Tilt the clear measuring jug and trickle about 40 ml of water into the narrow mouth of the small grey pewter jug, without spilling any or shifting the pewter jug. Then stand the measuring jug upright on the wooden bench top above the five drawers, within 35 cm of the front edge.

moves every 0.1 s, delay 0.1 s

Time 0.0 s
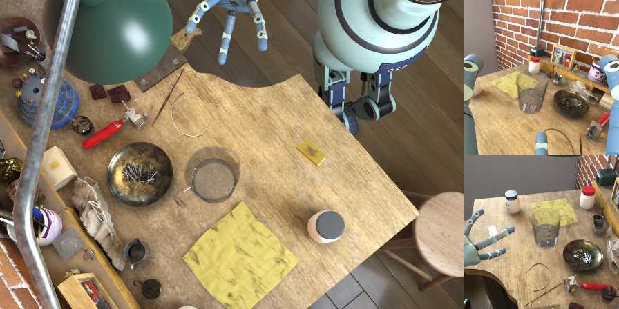C577 R498697355480507402410539521142t500418647i571541647m429541647e563625402

hold
R499500499501500500500
R499501496503501500500
R498503491506502500500
R496505486509503501500
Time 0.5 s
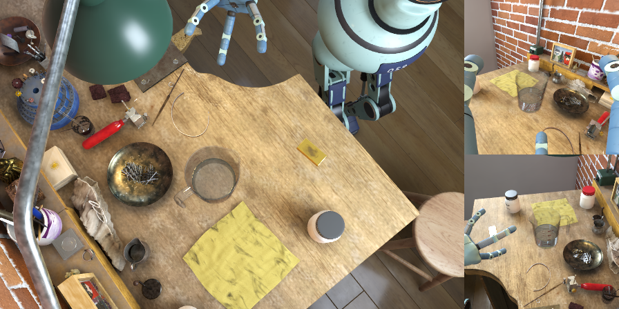C577 R497698353479510403411538523142t500418647i571541647m429541647e564625401

R494506480513504501500
R494506476516506501500
R496506472517507502500
R497507470517506502500
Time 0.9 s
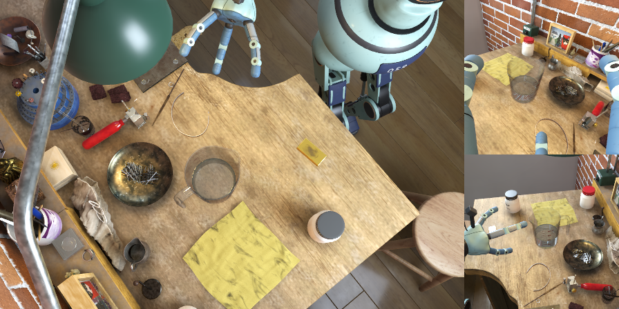C577 R495701344472529408412531536142t500418647i571541647m429541647e571621395

R498507469517507502500
R499507468517508503500
R502506467517508504500
R503505467517508504500
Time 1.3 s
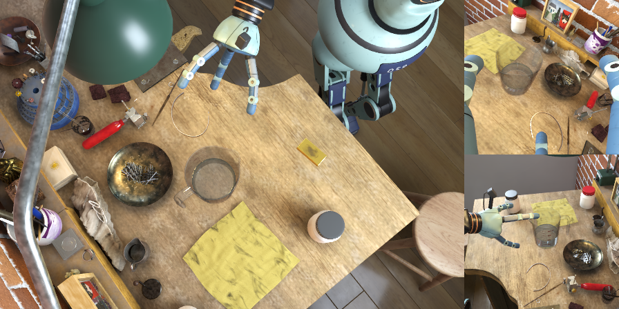C577 R494705330461549422416516552142t500418647i571541647m429541647e583618388

R505505467516509504500
R506506467515510505500
R507505467515511506500
R507505468514511506500
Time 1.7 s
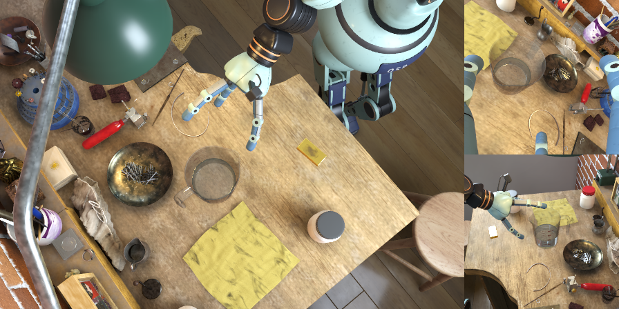C577 R496708315448562442424496564142t500418647i571541647m429541647e592617382

R508505470513512506500
R508505472513513506500
R508505475512513507500
R507504476510513508500
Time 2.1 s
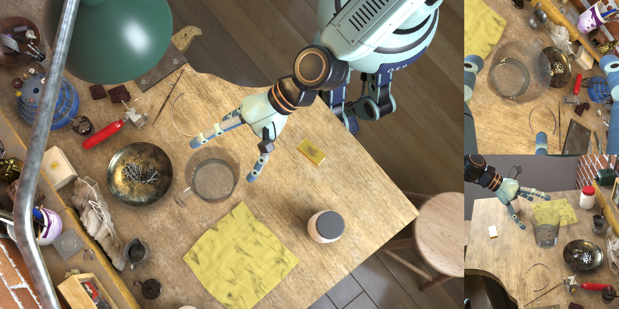C577 R499710303433566466438476575142t500418647i571541647m429541647e595619373

R507504478510514509500
R507505481509514509500
R506506482509514509500
R505506483508515509500
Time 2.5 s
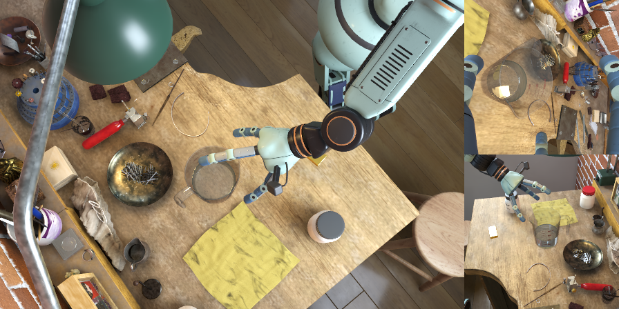C577 R502712294421560490459458581142t500418647i571541647m429541647e594624361

R505506485507515509500
R505506487506514509500
R504506488505515510500
R503506488505515510500
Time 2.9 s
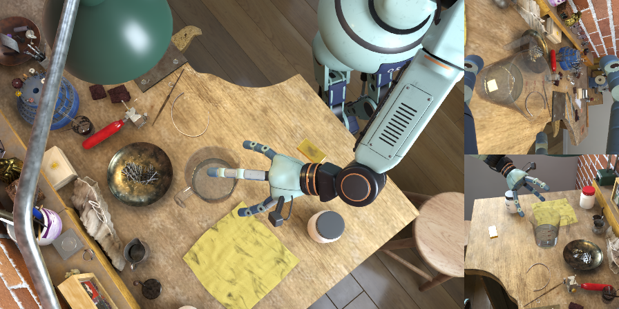C577 R504714288414549515484446583142t500418647i571541647m429541647e592635346

R503507489504516510500
R503508491503516510500
R502509492502515510500
R501509492500515510500
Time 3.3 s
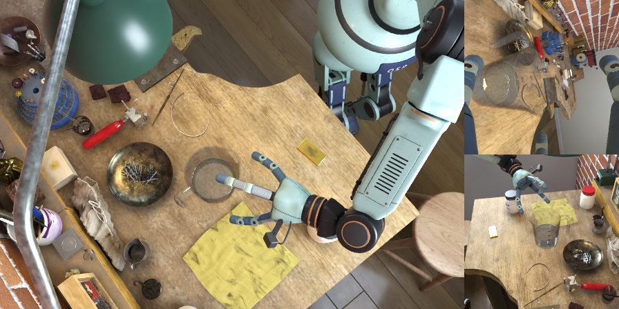C577 R506717285414535538512442580142t500418647i571541647m429541647e590650332

R500510493499516510500
R499512495498516510500
R497515497498514509500
R495517500498512507500
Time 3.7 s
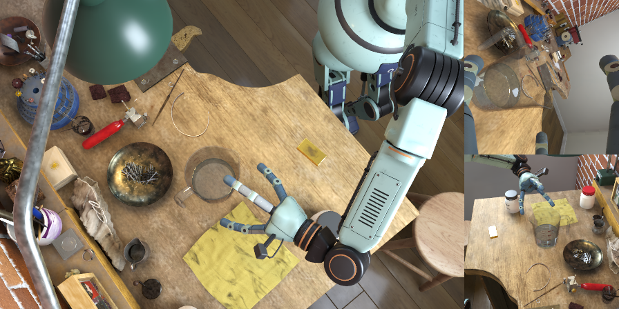C577 R506722282422524557539447576142t500418647i571541647m429541647e586670322

R494516503498509505500
R494513504500505503500
R496508503
hold
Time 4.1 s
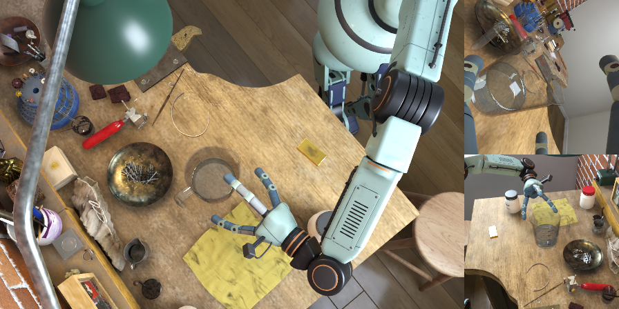C577 R504728284427521566550451571142t500418647i571541647m429541647e581685318

R500500500
hold
hold
R498502501500501500500
R495505503
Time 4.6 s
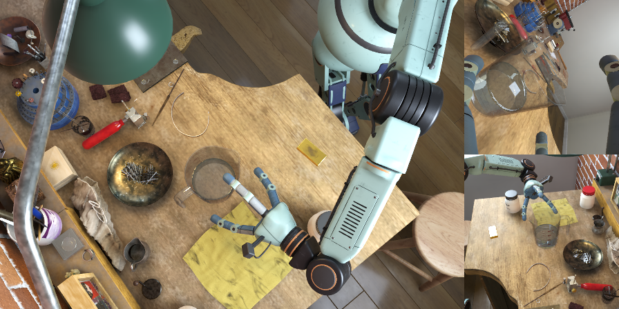C577 R504728284427520566550451571142t500418647i571541647m429541647e581685318

R490509507500502500500
R485514511500503500500
R482517513500504500500
R482517512500504500500t500501500i499500500m501500500
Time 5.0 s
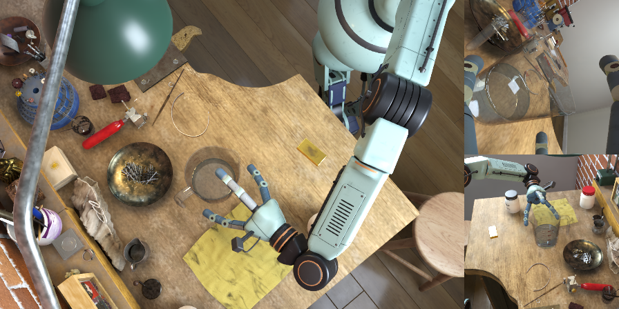C577 R499733288430520568553451569142t500418647i571541647m429541647e578689319

R485514511500504500500t500504501i495497502m505497502
R489511509500504500500t500512504i484491505m516491505
R492508507500503500500t500505501i494496502m506496502
R493506506500503500500t500511502i485491503m515491503
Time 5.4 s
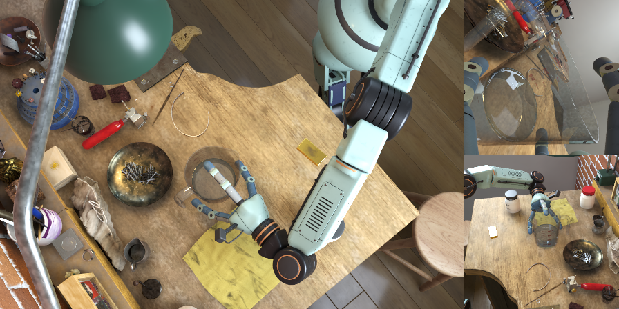C577 R493739292435521573558451566130t500426649i562536650m437537649e572698320

R495504504t500516502i479488502m522486503
Rt500507502i491495502m510493502
Rt500502500i503502499m502495500
Rt500499499i512507497m498495499
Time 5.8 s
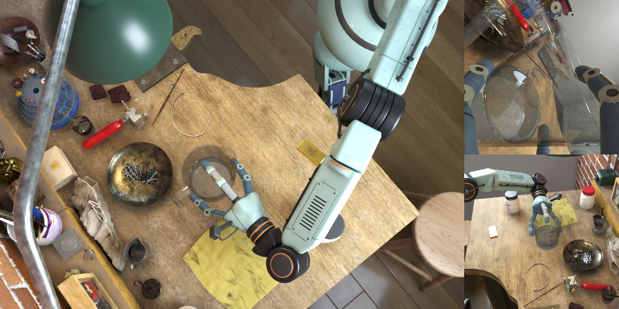C577 R491740294436521574559451565114t500429649i547527652m442537650e571701320

Rt500497499i513507497m496497499
R500501500t500497499i510506497m496498499
R500502500t500501499i503502498m500498499
R500502499t500500499i505503498m497502499
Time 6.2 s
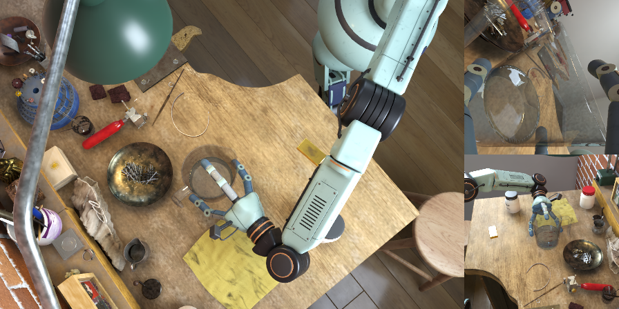C577 R491741294436521574559451564128t500426648i561535649m437535649e571701320

R500502499t500495499i507504498m494504498
R500502500t500494499m494505498
R500502500m496503499
hold
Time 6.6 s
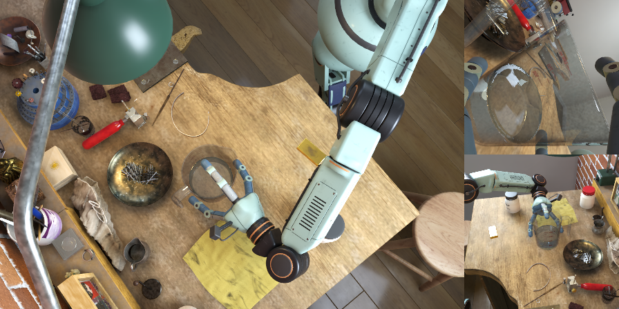C577 R491742294436521574559451564140t500422647i567539647m433539647e571702320

R500500500
hold
R500500500t500504500i497498500m503498500
Rt500506500i496498500m504497500
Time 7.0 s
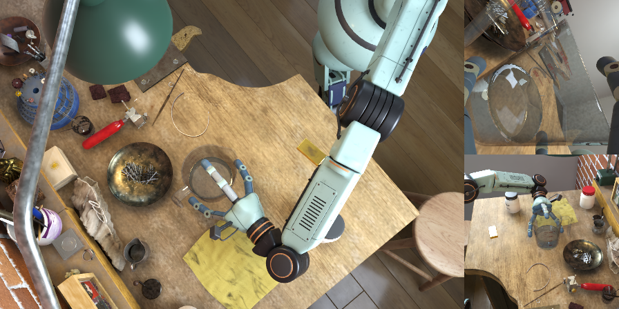C577 R491742294436521574559451564142t500421647i568539647m431540647e571702320

Ri496498500m504497500
Rt500503500i496498500m504498500
Rt500502500i496498500m504498500
Rt500502500i496498500m504498500
Rt500503500i497498500m504498500
Rt500502500i497498500m504498500
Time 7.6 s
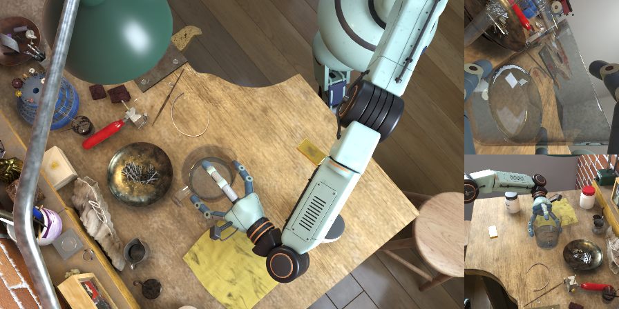C577 R491742294436521574559451564124t500429647i560535647m439535647e571702320

Rt500498500i497498500m499500500
Ri496498500
Ri496498500
Ri496498500
Ri496498500
Ri496498500
Ri496497500
Ri496497500
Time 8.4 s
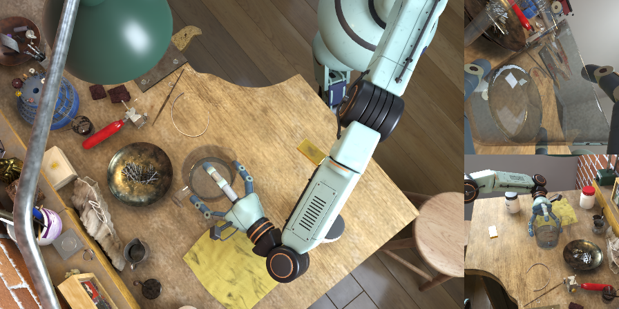C577 R491742294436521574559451564120t500426647i552530647m438535647e571702320

Ri496497500
Rt500510501i493496500m509495502
hold
Rt500510501i494496500m510495501
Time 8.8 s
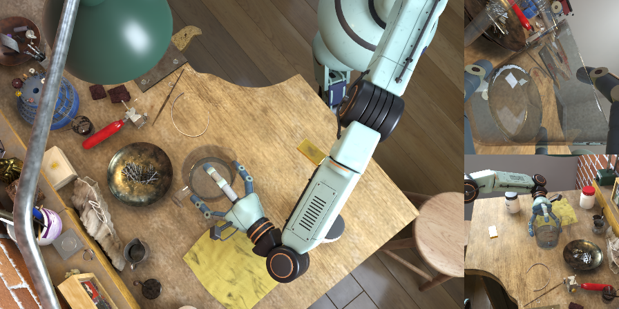C577 R491742294436521574559451564113t500430647i546527647m440535647e571702320

Rt500510501i494497500m511493501
Rt500510501i494497500m512491501
Rt500511501i495497500m514490502
Rt500512501i496497500m515489502
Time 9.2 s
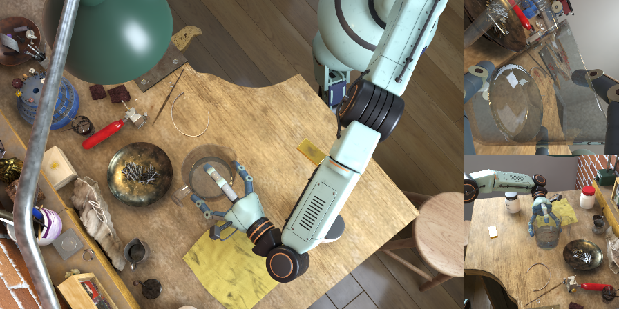C577 R491742294436521574559451565108t500431647i541524646m441535647e571702320

Rt500514501i495497500m516488501
Rt500515501i495497500m517487501
Rt500516501i494497500m519485501
hold
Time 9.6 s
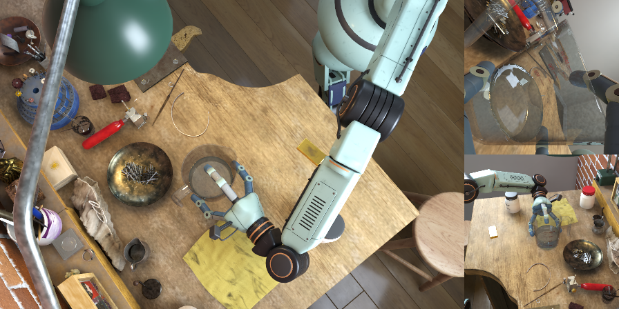C577 R491742294436521574559451565105t500432647i539523646m441535647e571702320

Rt500518501i493497500m521483501
Rt499519501i493496500m522482501
Rt499520501i493496499m523480500
Rt499521501i493496499m524479500
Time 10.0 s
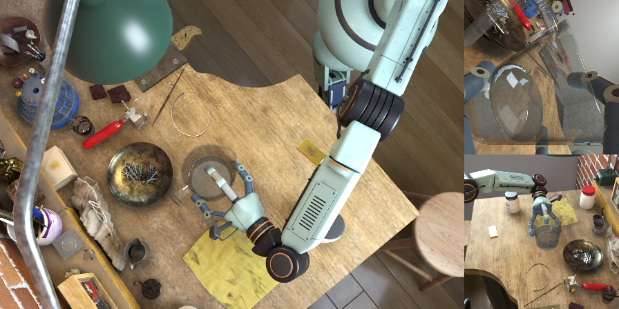C577 R491742294436521574559451565103t500432647i536522646m441535647e571702320

Rt499522501i493496499m525478500
R500497499t499524500i494496499m527477499
R500494499t499525500i493496499m528476498
R499488497500498500500t499526500m529475498
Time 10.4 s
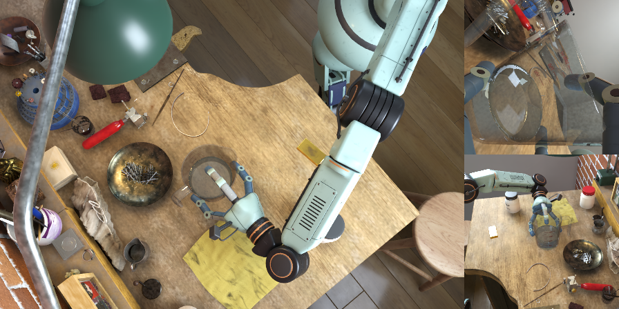C577 R491741294436521574558451565100t500431647i532520645m441533647e571702320

R499482495499495499500t499527500i495497500m531474498
R499482493498491499500t499529500i496497500m532473497
R499485492497487498500t499530500i496497500m533472497
R498488492495485495500t499531500i496496500m535471496
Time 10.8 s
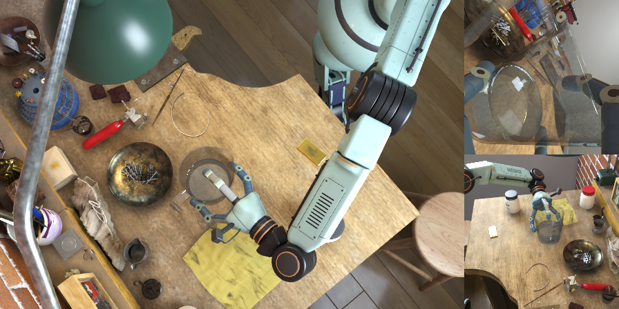C577 R490735291429523567551451571099t500431647i530518645m440533647e572692321

R498489492494484494500t499532499i495496499m536470495
R498490491494485493500t498534499m538469495
R498491490494484492500t498535498m539467493
R497493491494484492500t498536498i496497500m540466493
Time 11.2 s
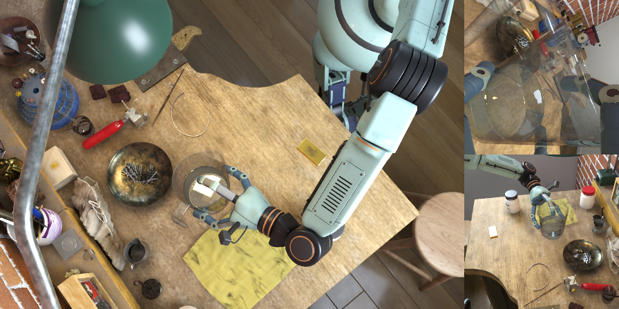C577 R489731286419535546528454584097t500432647i529517644m440533647e577671324

R497493492494485492500t498537498i496497500m542465492
R497494491495485492500t498536498i495497500m543464491
R496494490495484492500t498537498
R496494490495484492500t498537498m543463490
